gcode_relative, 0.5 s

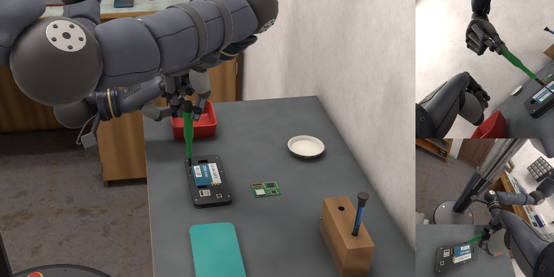R 420 -91 1021, 1 4 -100, -93 38 1, 2, tips 16 34 124, 16 58 125, 6 45 63, -10 43 56, -22 42 50. L 414 21 963, 84 25 -49, -51 3 -86, 0, tips 21 -44 80, 18 -48 125, 6 -43 74, -10 -40 67, -22 -39 60. Base. Camera 509 -868 1489, -6 83 -56, 100 7 -1

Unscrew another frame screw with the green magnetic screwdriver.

T1 G91 G1 X-0.9 Y0.4 Z0.0 A0.2 B0.1 C30.5 S0.0
